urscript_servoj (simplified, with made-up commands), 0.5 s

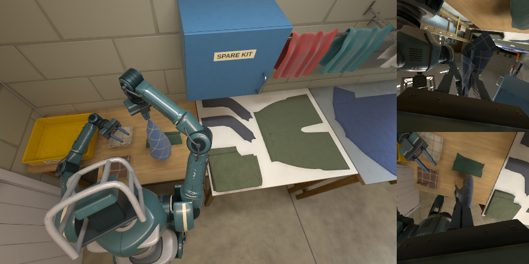R joints 143 15 -103 65 -43 113 -156, 405 -77 441, 0 0 -100, 50 -86 0, 2. L joints 61 33 -51 69 149 -101 101, 447 104 198, -58 -81 -4, 81 -58 0, 40. Torso joints 323. Base. Camera -44 -245 1080, 48 -6 -87, -9 -100 2
right: servoj([2.5005, 0.2588, -1.7908, 1.1371, -0.7540, 1.9681, -2.7218])
right: rq_move(251)
left: servoj([1.0716, 0.5684, -0.8824, 1.2075, 2.5940, -1.7590, 1.7573])
left: rq_move(161)
set_torso([0.323])
set_base([0.000, 0.000, 0.0000])

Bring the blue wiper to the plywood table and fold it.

right: servoj([2.4995, 0.1944, -1.7221, 1.1792, -0.7244, 1.9359, -2.8308])
left: servoj([1.1360, 0.5276, -0.9280, 1.0697, 2.6379, -2.0056, 1.7194])
